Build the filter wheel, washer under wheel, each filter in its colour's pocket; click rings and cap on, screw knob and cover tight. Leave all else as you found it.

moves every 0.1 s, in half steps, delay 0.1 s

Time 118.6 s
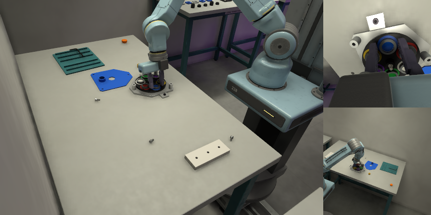C539 R506629445513596476415499448035e544524496

R482460540504506502500
R471468570504510502500
R463480593505514501500
R461488596506514503500
R460494595506514503500
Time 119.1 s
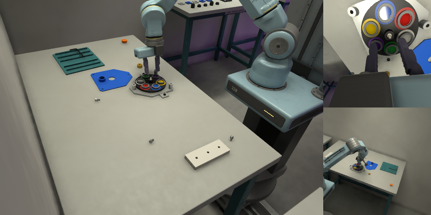C539 R501620459510597479411499454035e551520502

R462498598506514503500
R461502596508512502500
R461502596508512502500
R461502596506514503500
R461504596506514503500e496528533
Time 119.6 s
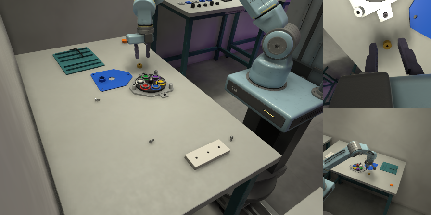C539 R490619486505599484406499465035e552523510

R461506596507512500500e491532533
R461506596507512500500
R460506599508514502500
R462508595508514502500
R461510594508514502500
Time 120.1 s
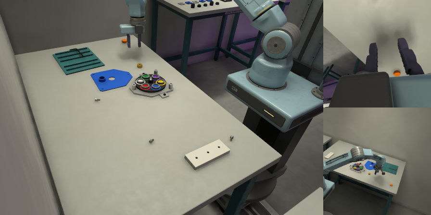C539 R479621513502599490402500478035e550531517

R461510596508512502500
R461512596507512500500
R461514594507514500500
R462516591507514500500
R465518584505512501500
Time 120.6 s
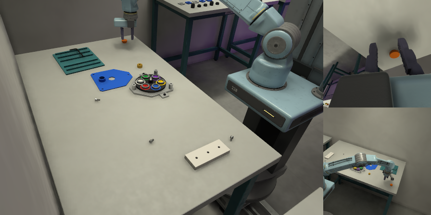C539 R468623539500600496400500490035e543546522

R473520566505508501500
R484522541
R492514518503502501500
R497506506
hold
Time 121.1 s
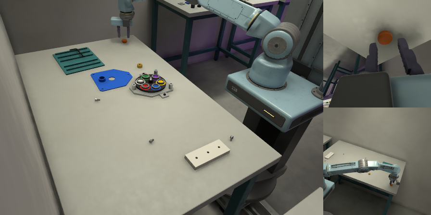C539 R462628554499600500400499497035e537561523

hold
hold
R504508500
R506518499
R504522500
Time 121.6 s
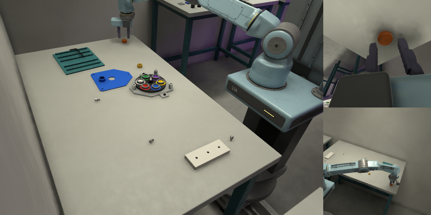C539 R463630554499600501400499497035e537561523

R500520500
R498516501
R496512500
hold
hold
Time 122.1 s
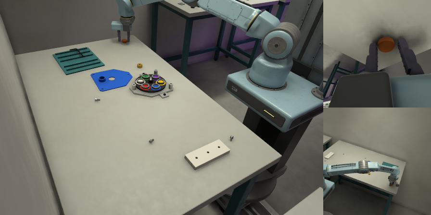C539 R463634553499600500400499497035e537563524

hold
R500500500500500500483
hold
hold
hold
hold
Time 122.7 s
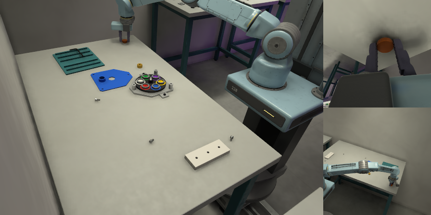C539 R463634553499600500400499497028e536564524

hold
hold
hold
R499488487
R497474467
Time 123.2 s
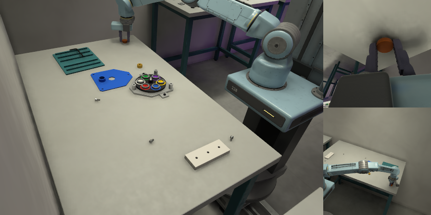C539 R463634553499600500400499497027e536564524

R491468436
R489472412
R488478399e498454464
R487482397e495462464
R486486395
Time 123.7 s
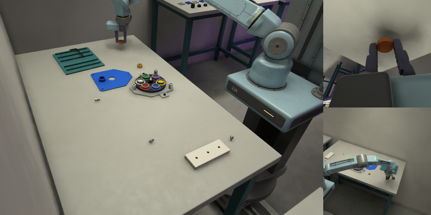C539 R460627532499600501400499497027e537552517

R488490394
R488492394
R486494395
R487494397
R489496396
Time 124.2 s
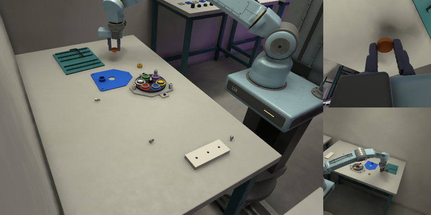C539 R456624504499600500400499497027e533545504

R488498394
R486500395
R487502397
R487504397
R488508403
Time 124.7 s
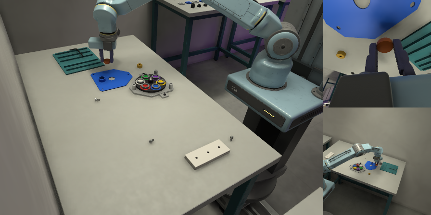C539 R453624475499600500400499497027e529544489

R490512414
R492514438
R495514464
R498508485
hold
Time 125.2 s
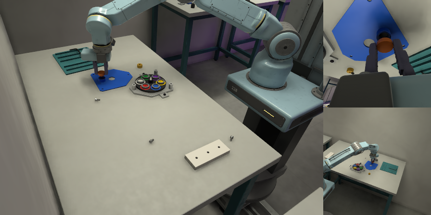C539 R451627458499600500400499497027e525548477

hold
R500500500
R500502500e499506505
R500510500e496510505
R501520502e493512504
R500526500502500499500
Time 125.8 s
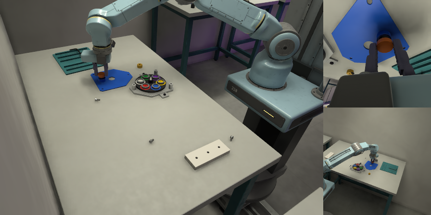C539 R451629457499600500400499497027e525549477

R500528500
R500532500500500500500
R500540500
R500542500
R500540500
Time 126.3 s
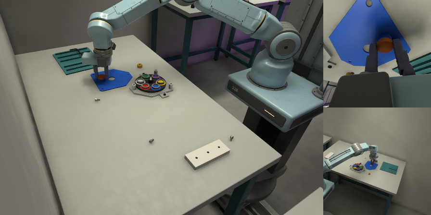C539 R451631457498600500400498498027e524551477

R500530500
R500518500
R500510500
R500502500501500497510
hold
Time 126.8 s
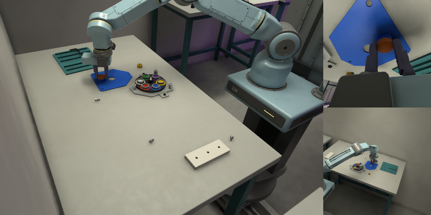C539 R451631457499600500400499497027e525550477

hold
hold
R500498500
R500498500500500500490
hold
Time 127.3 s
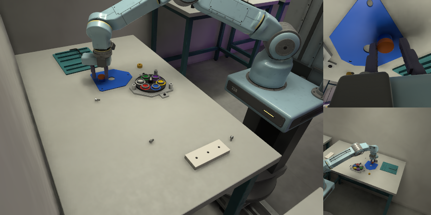C539 R451631457499600501400499498037e524550477

hold
hold
R500500500500500500497
hold
hold
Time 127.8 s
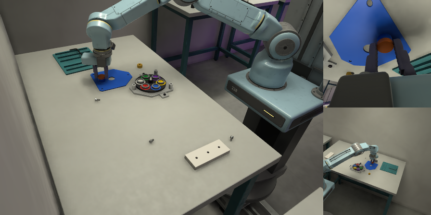C539 R451631457499600501400499497028e524550477

R503500501
R503500501500500500507
hold
hold
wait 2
R503500501
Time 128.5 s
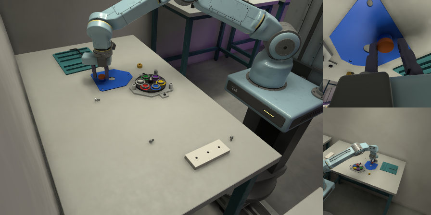C539 R451631457499600500400499497035e525550477

R504496500
R504490500
R503482501
R507470508
R519460517500500500496
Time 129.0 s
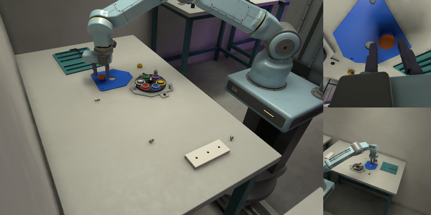C539 R452628458499600501400499497035e526548478

R544470541
R566488563
R578496575
R580498574
R577500574e551454561
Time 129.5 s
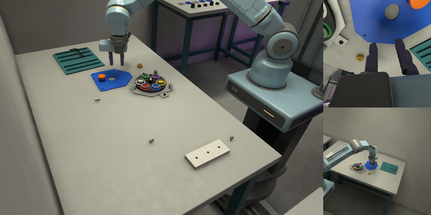C539 R467623472499600501400499497031e535533488

R574502573
R569510569
R559516554
R535524533
R512528514
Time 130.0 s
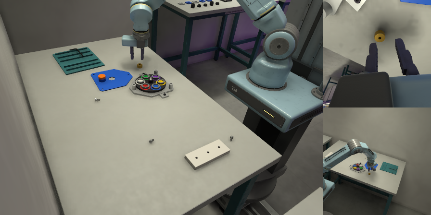C539 R485625490499600501400499498031e547523501

R500520500
R499508498
hold
hold
R504508500
R507518500
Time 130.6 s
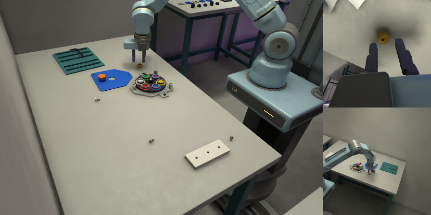C539 R486629490499600501400499497031e547525502

R504524500
R500522500
R497518499
R497514499
R497510499
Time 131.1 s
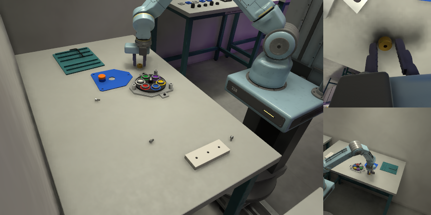C539 R487634490499600501400499497031e545527502

hold
hold
R500498500500500500481
hold
hold
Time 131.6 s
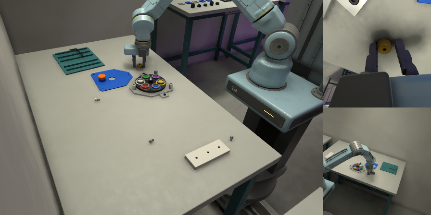C539 R486635490499600501400499497027e544528502

hold
hold
hold
hold
hold
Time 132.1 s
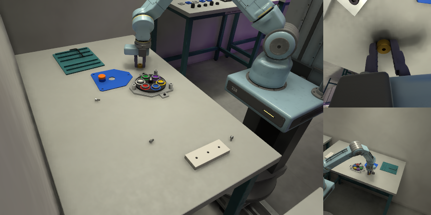C539 R486635490499600501400499497022e544528502

R502484496
R505468488500498500500
R512456465500492500500
R520454442499488498500
R524458426500486500500
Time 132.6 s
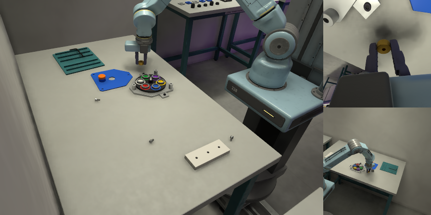C539 R488628485499600500400499494022e547524500

R527468418500484500500
R529478414500482500500
R529486414500482500500
R527494422500484500500
R524502433499486498500
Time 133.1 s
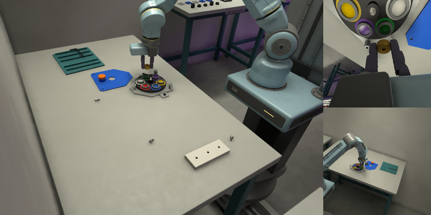C539 R496621462499600501402499478022e550516489

R517508453499490498500
R508512474500494500500
R503508489
hold
hold
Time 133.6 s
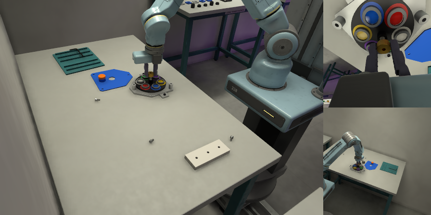C539 R499623453499600500404500472022e549515484

R500500500
hold
R502506499
R503510501501500502500
R501512502
R500510500
hold
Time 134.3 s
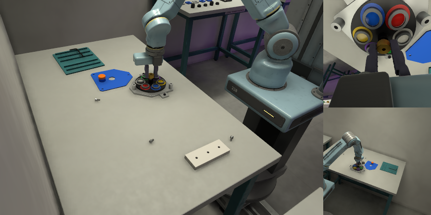C539 R499625453499600501404499472022e549516483

hold
hold
R501500497500536500500
R501500495500574500500e501494478
R499500491500598500500
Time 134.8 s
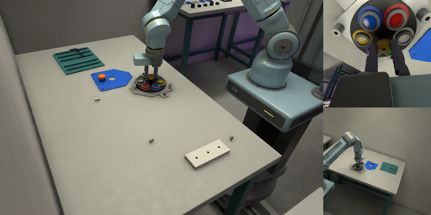C539 R499626453499600501401499489022e548516482

R497500490500608500500
R495500491502612499500
R493500492502612499500
R493500495502612499500
R491500496502612499500
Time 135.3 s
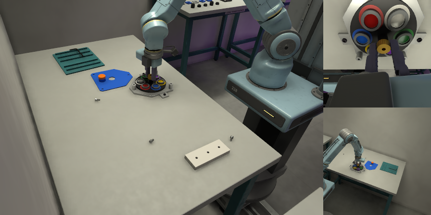C539 R498626450500600501439499579022e549514471

R490500499502612499500
R490500499502612499500
R489500502502612499500
R490500503502612499500e500504468
R492500507503612498500
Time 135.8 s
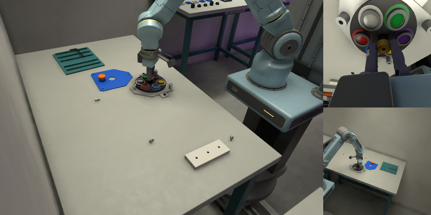C539 R495626450501600500539500592022e549515460

R493500508503614498500
R496500509504612500500
R496500509504612500500
R499500510503612498500
R501500509502612499500
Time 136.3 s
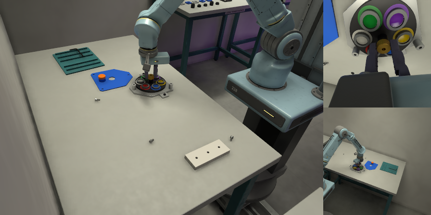C539 R494626453501600500600499510022e549516450

R503500510502612499500
R505500509502612499500e504506467
R507500508502612499500e506508467
R507500505500612500500e508510458
R509500504503612501500e509514451
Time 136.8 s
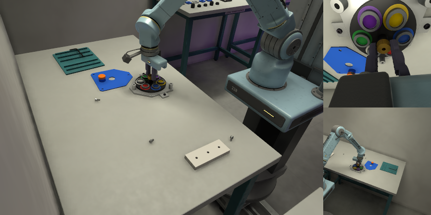C539 R495626455500600499557499418022e551518440

R508500502503610501500e508516449
R507500500501602502500
R506500499501586502500
R503500501501550502500
R500500500
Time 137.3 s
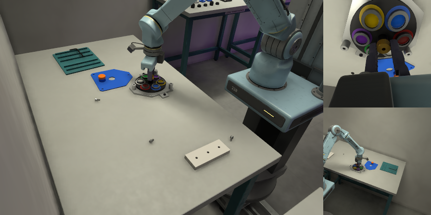C539 R497626455500600500471500404022e553522428

hold
R498500501500500500500
hold
hold
R498500501498500501510
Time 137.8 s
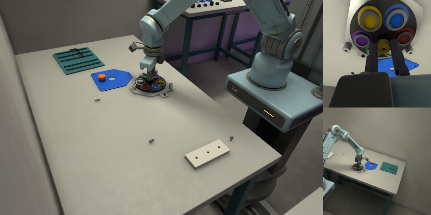C539 R498626455499600500468499405022e553523427

R498500501499498503508
R498500501500498500500
hold
R500500500500494500500
R498500504500464500500
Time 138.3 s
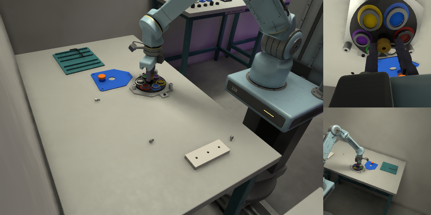C539 R497626455499600499468499405030e553522427

R492498507500430500500
R489498504500404500500
R487498501498392501500
R486500496497388499500
R487498494499388498500
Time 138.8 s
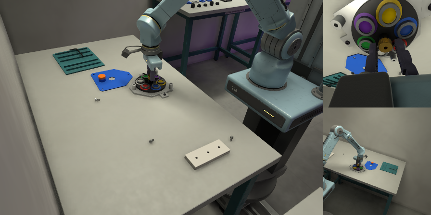C539 R495626456499600499543499410030e551519436

R490500490500386500500
R493500488498388501500
R495500487500386500500
R498500485500388500500
R502500483499388498500
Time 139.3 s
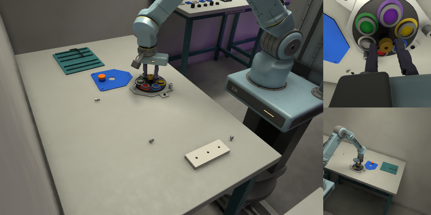C539 R493625453501600499600499495030e549517447

R504500486499388498500
R506500487500386500500e498494540
R510500490498388501500e501492541
R512498493498388501500e500494537
R514500492500388500500
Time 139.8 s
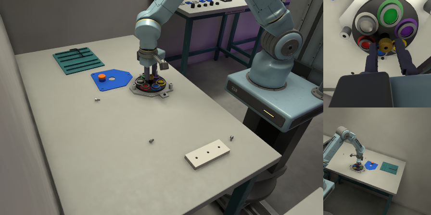C539 R494625450501600500553499585030e549515457

R514500497500390500500
R516500500499386498500
R515500503499388498500
R513500506498388501500
R512500509498388501500
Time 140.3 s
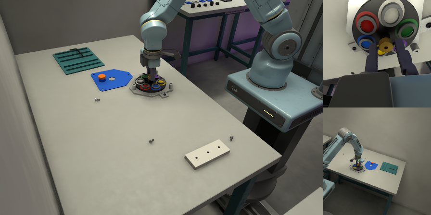C539 R498625449501600501452499588030e549514467

R510500510500386500500
R507500512500386500500
R503500514498390501500
R501502513498402501500
R497504511500416500500
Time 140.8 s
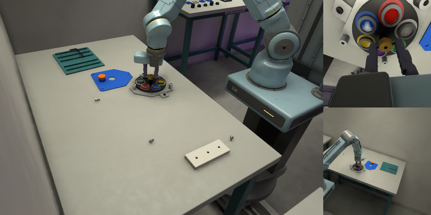C539 R500625452499600501400499502030e549514478

R496502505500450500500e493512527
R494502501500484500482
hold
hold
hold
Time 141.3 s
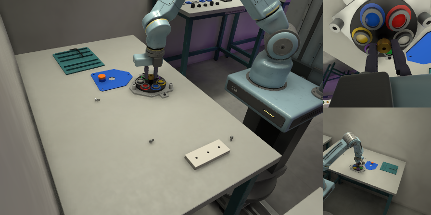C539 R499626453499600501404499471023e548517484

hold
hold
R499500498500506500500
R500500496500536500500
R500500493500570500500
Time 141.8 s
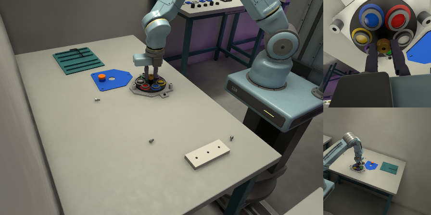C539 R499626453499600501403499477022e548517484

R499500491500592500500
R498500489500606500500
R494500490500612500500
R492500491502612499500
R492500493502614499500
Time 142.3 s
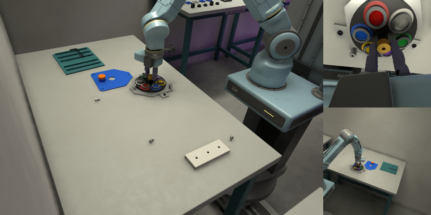C539 R499626451500600501423499564022e548515474

R490500494500614500500
R489500497502614499500
R488500500502612499500
R489500502503612501500
R489500504503612501500e500504468
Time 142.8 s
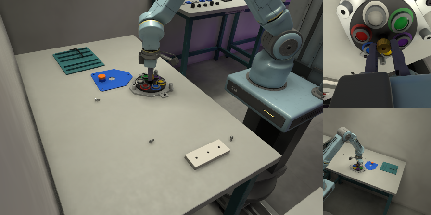C539 R496626450501600500520500598022e549514462

R490500506502612499500
R492500509502610499500
R494500510502612499500
R495500512502612499500
R498500513502612499500
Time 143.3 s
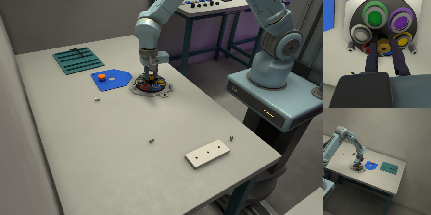C539 R494626452501600499595500531022e549515453

R500500512502614499500
R504500511501614497500
R506500510501612497500
R508500509501612497500
R508500507501612497500e507512459
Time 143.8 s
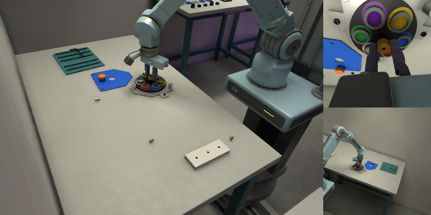C539 R494626455499600499573499431022e550517442

R510500506501610497500e507512459
R511500503500610500500
R510500501500602500500
R509500499500584500500
R504500500500550500500
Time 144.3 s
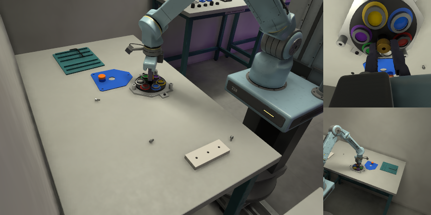C539 R497626455499600499482499402022e553521430

hold
R500500500500502500500
hold
R500500500500500500510
R500500500500500500508
hold
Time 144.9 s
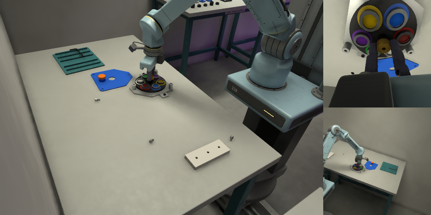C539 R497626455499600499468499405023e553523426

hold
R500500500500494500500
R497498502500464500500
R492498507500430500500
R490498506500406500500
